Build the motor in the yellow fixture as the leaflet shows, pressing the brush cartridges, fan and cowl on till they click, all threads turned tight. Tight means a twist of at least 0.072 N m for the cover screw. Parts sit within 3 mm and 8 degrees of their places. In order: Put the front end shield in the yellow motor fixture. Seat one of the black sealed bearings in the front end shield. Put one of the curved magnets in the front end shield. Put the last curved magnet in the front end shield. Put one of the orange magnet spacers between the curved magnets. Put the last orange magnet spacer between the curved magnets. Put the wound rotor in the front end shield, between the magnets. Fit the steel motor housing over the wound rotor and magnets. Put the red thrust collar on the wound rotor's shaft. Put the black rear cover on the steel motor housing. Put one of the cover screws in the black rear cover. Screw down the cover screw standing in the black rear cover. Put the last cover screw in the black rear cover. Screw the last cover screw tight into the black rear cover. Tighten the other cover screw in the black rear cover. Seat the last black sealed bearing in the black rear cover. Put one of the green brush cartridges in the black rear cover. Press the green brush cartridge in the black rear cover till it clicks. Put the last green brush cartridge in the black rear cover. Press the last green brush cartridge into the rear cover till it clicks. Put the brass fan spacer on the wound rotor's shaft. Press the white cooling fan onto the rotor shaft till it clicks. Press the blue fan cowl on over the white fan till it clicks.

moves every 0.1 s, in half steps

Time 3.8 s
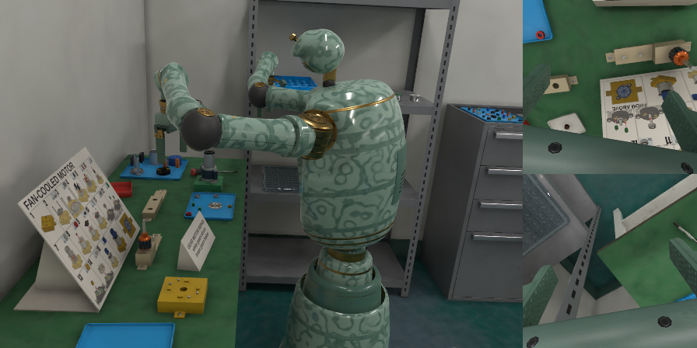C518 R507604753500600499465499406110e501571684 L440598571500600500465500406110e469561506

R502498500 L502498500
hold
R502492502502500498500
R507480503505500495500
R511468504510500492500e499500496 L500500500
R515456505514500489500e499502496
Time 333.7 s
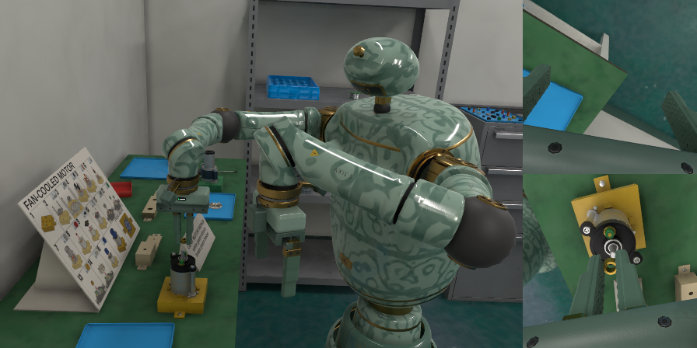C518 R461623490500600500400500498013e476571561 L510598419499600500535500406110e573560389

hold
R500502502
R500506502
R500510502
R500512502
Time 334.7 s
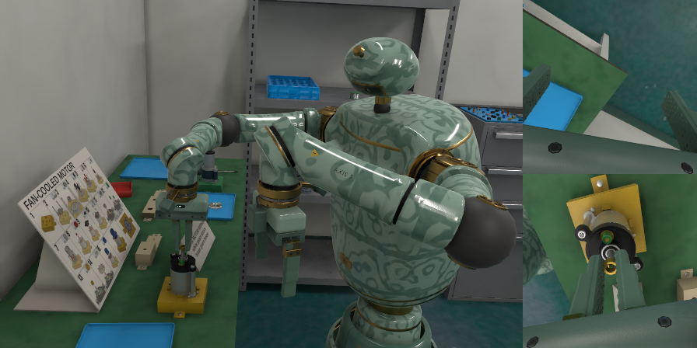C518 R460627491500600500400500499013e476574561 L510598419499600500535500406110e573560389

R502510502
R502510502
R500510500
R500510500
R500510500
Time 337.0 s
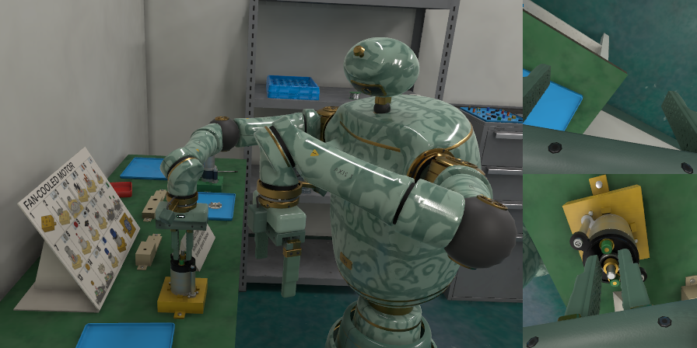C518 R460633491500600501400500499023e476577561 L510598419499600500535500406110e573560389

hold
R502500502
hold
R500490502
R500474500
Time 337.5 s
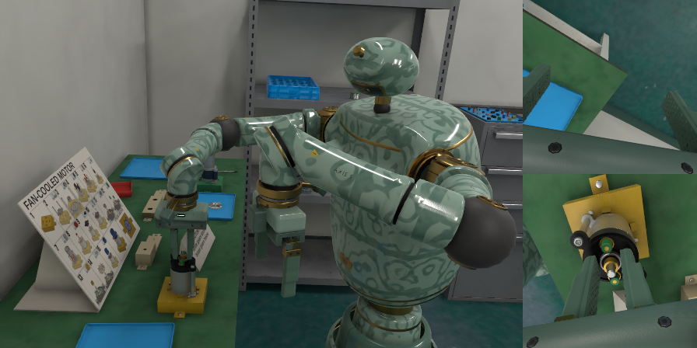C518 R460632491500600500400500499022e476577561 L510598419499600500535500406110e573560389

R502454500
R502436502500500500503
R502436536
R504448585500500498504
R505468620500498498500
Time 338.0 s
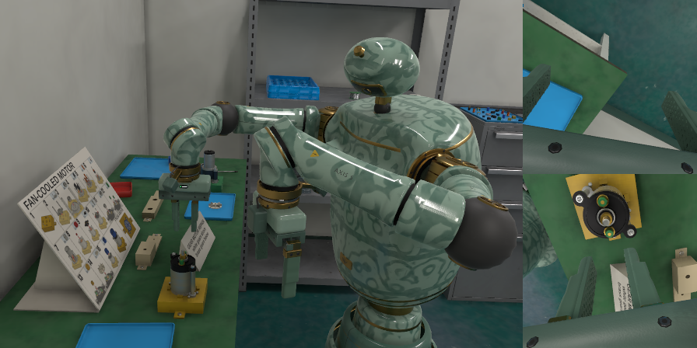C518 R460618502500600500400500498029e475568570 L510598419499600500535500406110e573560389

R504484634500498498504
R504494636
R507498638502498500503e524506630
R507500638
R507502638502498498504
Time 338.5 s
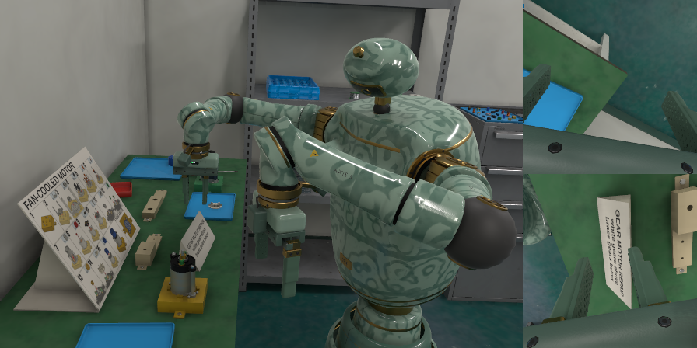C518 R462617537499600500400499496040e480568604 L510598419499600500535500406110e573561389

R507500638502498498500
R507500638502498498504
R505500638502498500500
R505500638502498500503
R504500636
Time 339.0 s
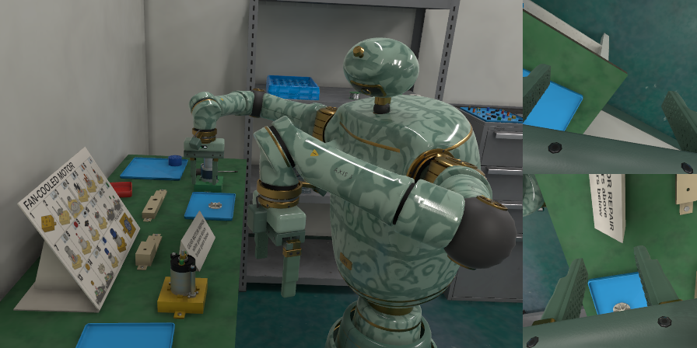C518 R463617573499600500400499495047e498569633 L510598419499600500535500406110e573561389

R505500638502498498504
R507502638502498498500
R505502638502498500503
R506508634502498500500
R505520628502498500503
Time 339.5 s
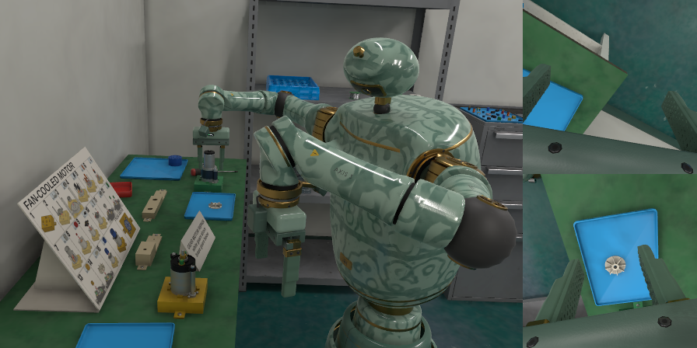C518 R464617605500600500400500493054e521572648 L510598420499600500535500406110e573561389

R505540618502498500500
R503560602
R505576579
R504588556
R504594536500498500500e509512502 Le500500502
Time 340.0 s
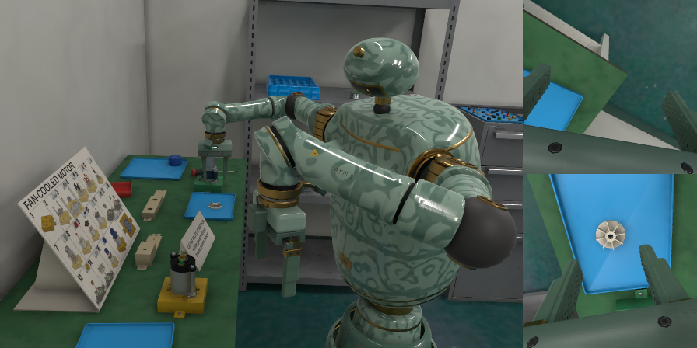C518 R465637629501600500400501492057e533573652 L510598419499600500535500406110e573561389

R503594522
R500578510500500502500
R501560504
R502534502
R502512500
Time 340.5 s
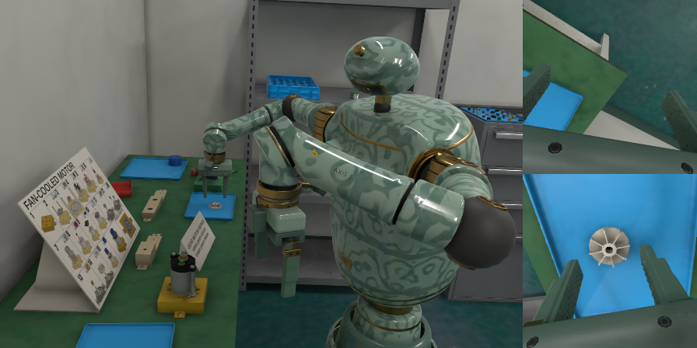C518 R465653632500600500400500491057e531575652 L509598419499600500535500406110e573561389

hold
hold
R500516500
R502532500
R502540500
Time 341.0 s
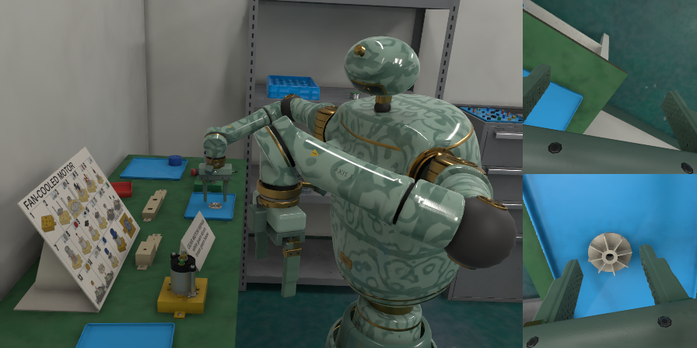C518 R465656631500600500400500491057e529575651 L510598419499600500535500406110e573560389

R502534502
R502520500
hold
hold
hold
R500500502500500500478
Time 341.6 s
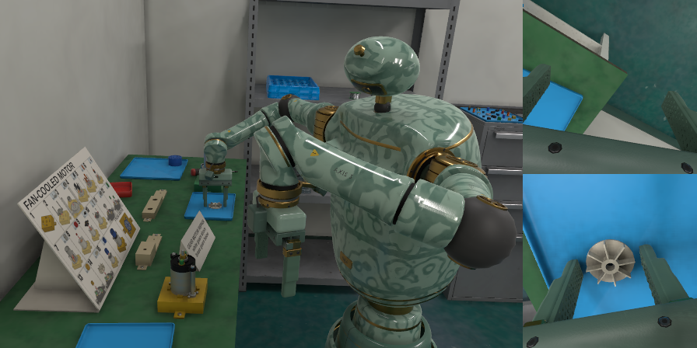C518 R465661631500600500400500491057e528575651 L510598419499600500535500406110e573560389

hold
hold
hold
R500488500
R500470500
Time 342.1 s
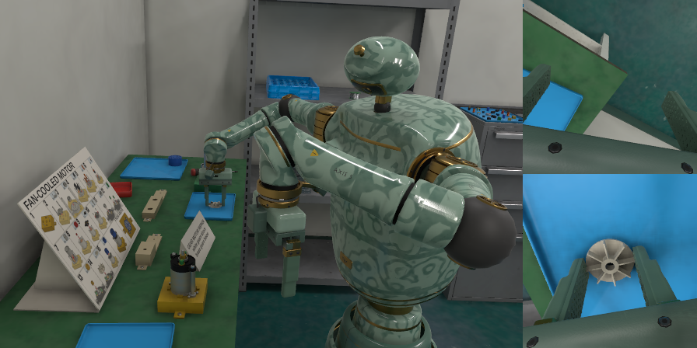C518 R465660631500600500400500491045e528575651 L510598420499600500535500406110e573560389

R500442500
R502412498
R502388498e526500509
R499372496e517502503
R499374476
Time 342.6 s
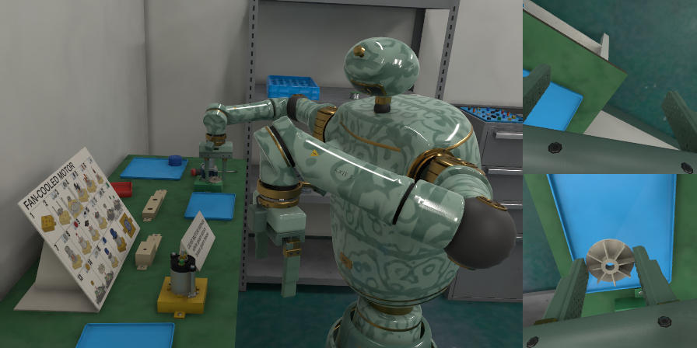C518 R465633631499600500400499491045e534575653 L510598420499600500535500406110e573561389

R498388441
R496416407
R497446382500502500500
R496472368
R497488364500502500500
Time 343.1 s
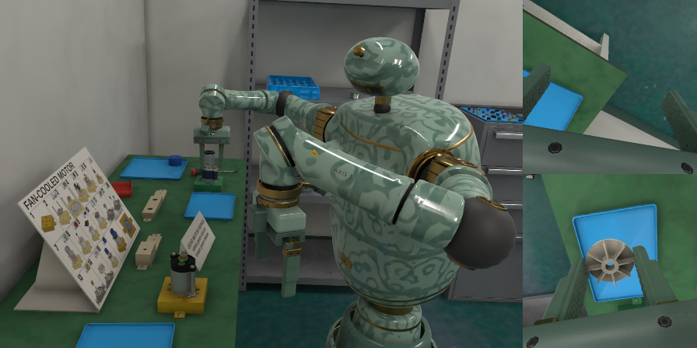C518 R464616603500600501400500492045e522572649 L510598420499600500535500406110e573561389

R497496362
R497500362498502500500
R497500362e407484430
R497500360498502500500
R497498360498504500500
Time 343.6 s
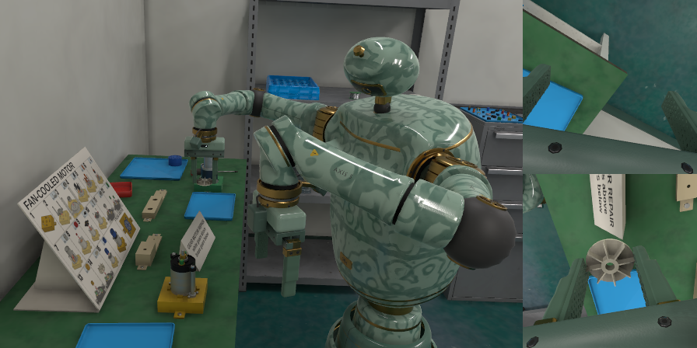C518 R463616567500600501400500495045e498568633 L510598420499600500535500406110e573561389

R497502362
R497500362498502500500
R497500362
R497500362498502500500
R497500360
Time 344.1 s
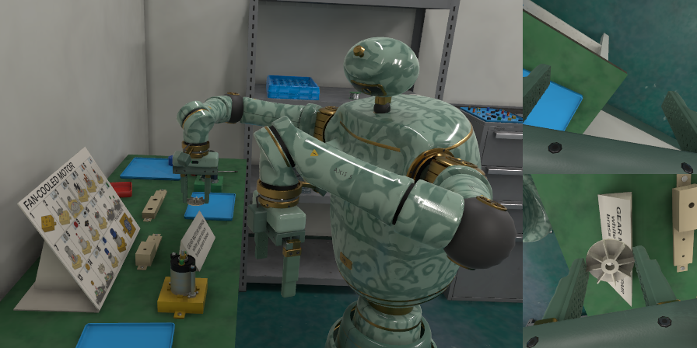C518 R462616531500600501400500497045e480568604 L510598419499600500535500406110e573561389

R497500362498502500500
R498502365
R497506372498502502500
R496512378
R498518402498502502500
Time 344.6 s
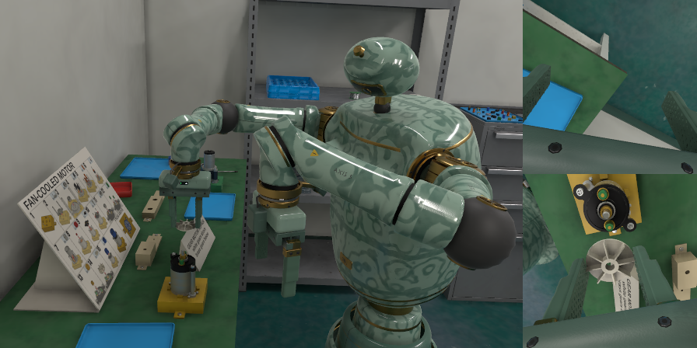C518 R460618497501600501400501498045e475567570 L510598419499600500535500406110e573561389

R500524434
R499520467
R499512488
hold
hold
hold
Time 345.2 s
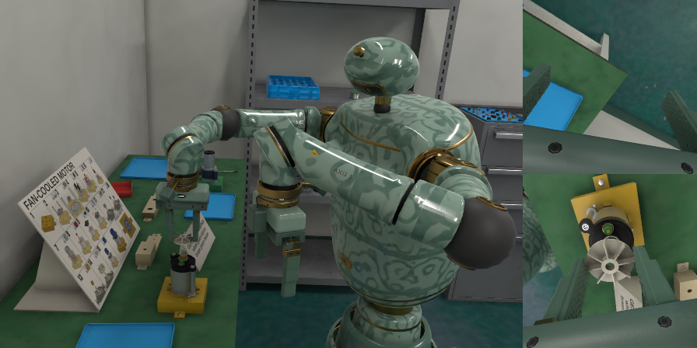C518 R460621491500600500400500499045e476570561 L510598419499600500535500406110e573561389

R502502502
R500506502
R500508502
R500510502500502498500
R500510502
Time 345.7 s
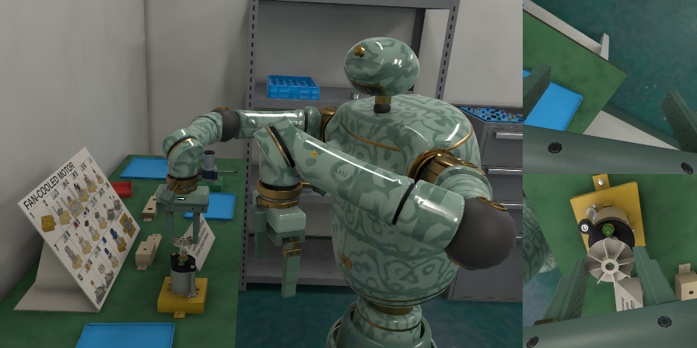C518 R460623491500600500400500499045e476571562 L510598419499600500535500406110e573561389

R500510502500502500500
R500510502
R500510502
R500510502
R500512502
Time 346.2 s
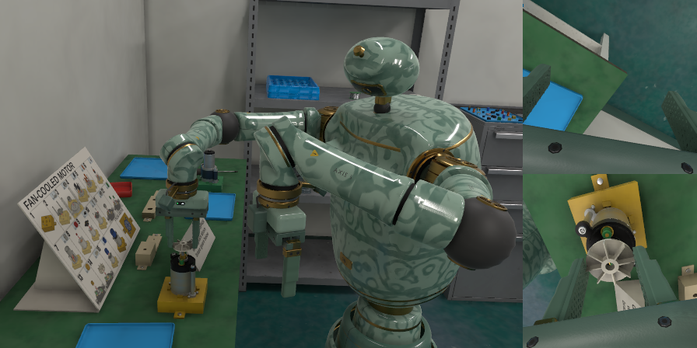C518 R460626492501600500400501500045e476572562 L510598419499600500535500406110e573561389

R500510502500502500500
R500510502
R500510500
R500510500
R502510500
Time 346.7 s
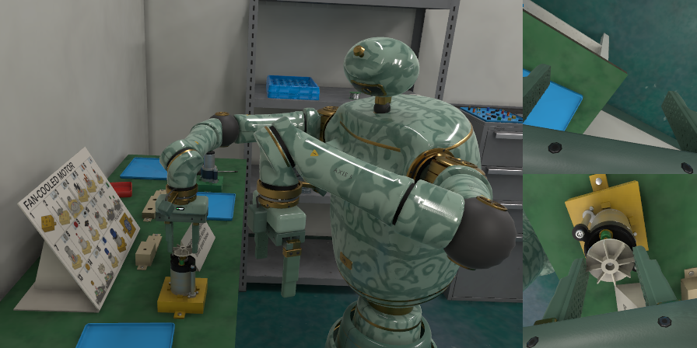C518 R460629492501600500400501501045e476574562 L510598419499600500535500406110e573561389

R502510500
R502508502
R500506502
R500506500
hold
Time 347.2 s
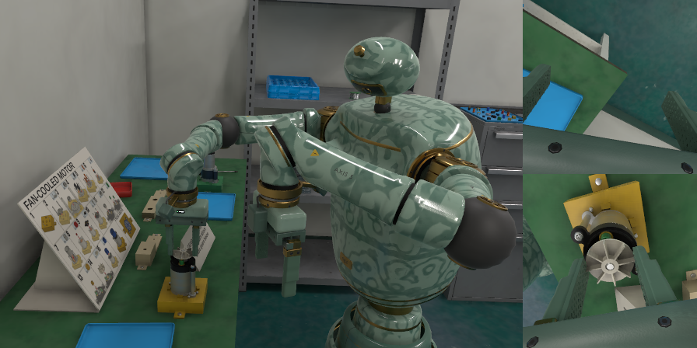C518 R460631492500600500400500501045e476575562 L510598419499600500535500406110e573561389

R500500500
hold
hold
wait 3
R502502502
R502508502
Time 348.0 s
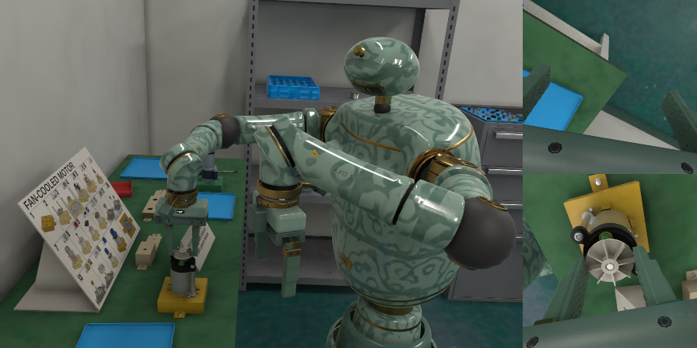C518 R460631492501600500400501501045e476575562 L510598419499600500535500406110e573561389

R500514500
R500518500
R500522500
R500524502
R500526502
